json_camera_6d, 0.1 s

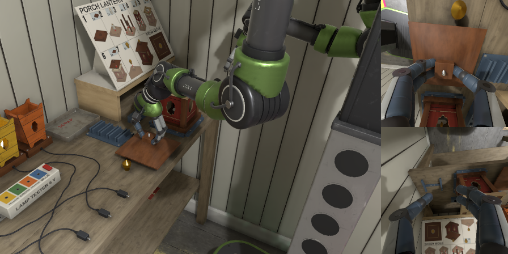R 153 -219 1177, -37 69 63, -44 47 -77, 46, tips 0 -32 146, 12 31 146, -12 31 147. L -134 31 1035, -6 84 54, -90 -28 34, 28, tips 0 22 144, 12 -23 146, -12 -23 146. Base. Camera 668, 6 -83 -55
{"right": {"position": [0.153, -0.219, 1.177], "rotation": [0.823, 0.554, -0.128, -0.435, 0.468, -0.769], "gripper": 0.046, "thumb": [0.000, -0.032, 0.146], "index": [0.012, 0.031, 0.146], "middle": [-0.012, 0.031, 0.147]}, "left": {"position": [-0.134, 0.031, 1.035], "rotation": [-0.431, 0.470, -0.770, -0.900, -0.278, 0.335], "gripper": 0.028, "thumb": [0.000, 0.022, 0.144], "index": [0.012, -0.023, 0.146], "middle": [-0.012, -0.023, 0.146]}, "base": [0.000, 0.000, 0.000]}

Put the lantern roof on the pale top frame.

{"right": {"position": [0.153, -0.219, 1.177], "rotation": [0.822, 0.554, -0.128, -0.435, 0.468, -0.769], "gripper": 0.046, "thumb": [0.000, -0.032, 0.146], "index": [0.012, 0.030, 0.146], "middle": [-0.012, 0.030, 0.147]}, "left": {"position": [-0.133, 0.014, 1.024], "rotation": [-0.432, 0.470, -0.770, -0.900, -0.278, 0.335], "gripper": 0.014, "thumb": [0.000, 0.001, 0.136], "index": [0.012, -0.006, 0.140], "middle": [-0.012, -0.006, 0.140]}, "base": [0.000, 0.000, 0.000]}
